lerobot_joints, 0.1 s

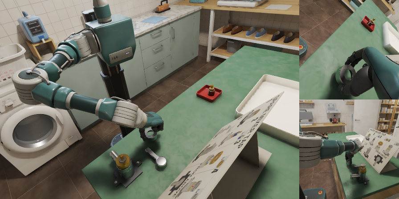R joints 93 43 -108 89 -51 58 107, 512 -79 43, -1 -1 -100, -24 97 -1, 50, tips 15 9 125, 24 72 126, 6 75 125, -10 40 66, -22 39 59. Torso joints 686. Camera 955 -288 602, -70 36 -62, 54 84 -12
{"j1.pos": 92.7, "j2.pos": 42.5, "j3.pos": -108.5, "j4.pos": 89.5, "j5.pos": -51.2, "j6.pos": 58.0, "j7.pos": 107.0, "grip.pos": 52, "thumb_x.pos": 15.3, "thumb_y.pos": 8.8, "thumb_z.pos": 124.6, "index_x.pos": 23.7, "index_y.pos": 72.3, "index_z.pos": 125.9, "middle_x.pos": 6.2, "middle_y.pos": 75.3, "middle_z.pos": 125.1, "ring_x.pos": -9.8, "ring_y.pos": 40.4, "ring_z.pos": 66.1, "little_x.pos": -21.7, "little_y.pos": 39.0, "little_z.pos": 59.3, "t1.pos": 685.6}

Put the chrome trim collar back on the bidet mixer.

{"j1.pos": 96.6, "j2.pos": 43.4, "j3.pos": -107.1, "j4.pos": 90.5, "j5.pos": -49.9, "j6.pos": 61.6, "j7.pos": 109.5, "grip.pos": 32, "thumb_x.pos": 17.3, "thumb_y.pos": 41.7, "thumb_z.pos": 117.6, "index_x.pos": 22.3, "index_y.pos": 60.1, "index_z.pos": 121.8, "middle_x.pos": 5.7, "middle_y.pos": 61.5, "middle_z.pos": 120.6, "ring_x.pos": -9.8, "ring_y.pos": 40.4, "ring_z.pos": 63.2, "little_x.pos": -20.7, "little_y.pos": 39.1, "little_z.pos": 57.3, "t1.pos": 685.6}
